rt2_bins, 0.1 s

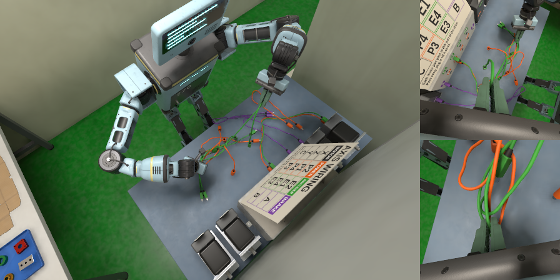R 418 -212 85, -20 43 -88, 91 41 -1, 5. L 498 91 405, 10 -46 -89, -98 -21 0, 4. Base. Camera 807 -381 1198, -37 23 -90, 64 76 -7

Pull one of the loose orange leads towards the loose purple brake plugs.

0 128 128 128 128 128 128 254 123 123 127 128 128 128 255 128 128 128
